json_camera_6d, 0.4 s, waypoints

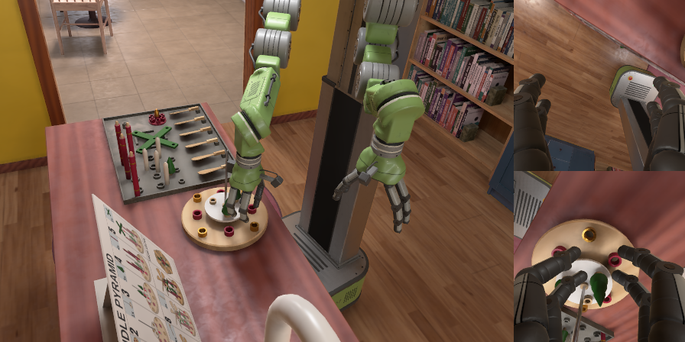R -31 95 1148, -7 78 62, -42 54 -73, 44, tips 18 -30 147, 18 30 147, -18 24 148, -18 -25 148. L 247 77 973, -5 79 60, -76 -42 49, 126, tips 18 74 147, 18 -74 147, -18 -74 147, -18 74 147. Base. Camera 879, 4 -79 -61
{"right": {"position": [-0.031, 0.095, 1.148], "rotation": [0.906, 0.310, -0.289, -0.418, 0.540, -0.731], "gripper": 0.044, "thumb": [0.018, -0.030, 0.147], "index": [0.018, 0.030, 0.147], "middle": [-0.018, 0.024, 0.148], "ring": [-0.018, -0.025, 0.148]}, "left": {"position": [0.247, 0.077, 0.973], "rotation": [-0.643, 0.439, -0.628, -0.764, -0.419, 0.490], "gripper": 0.126, "thumb": [0.018, 0.074, 0.147], "index": [0.018, -0.074, 0.147], "middle": [-0.018, -0.074, 0.147], "ring": [-0.018, 0.074, 0.147]}, "base": [0.000, 0.000, 0.000]}

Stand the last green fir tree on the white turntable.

{"right": {"position": [0.004, 0.054, 1.205], "rotation": [0.978, 0.178, -0.106, -0.190, 0.568, -0.801], "gripper": 0.038, "thumb": [0.018, -0.027, 0.147], "index": [0.018, 0.027, 0.147], "middle": [-0.018, 0.029, 0.147], "ring": [-0.018, -0.028, 0.146]}, "left": {"position": [0.247, 0.076, 0.973], "rotation": [-0.643, 0.438, -0.628, -0.764, -0.419, 0.490], "gripper": 0.126, "thumb": [0.018, 0.074, 0.147], "index": [0.018, -0.074, 0.147], "middle": [-0.018, -0.074, 0.147], "ring": [-0.018, 0.074, 0.147]}, "base": [0.000, 0.000, 0.000]}
